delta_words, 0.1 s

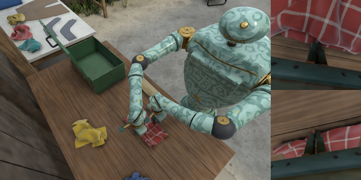R -7 846 319, 0 100 0, -62 0 78, 5. L 102 847 396, 1 100 -1, -63 1 78, 2. Base. Camera 863, -2 81 59, 100 2 0

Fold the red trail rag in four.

R up 12 away 1 tipaway 0 close 5 L up 13 away 1 close 2 B500500500
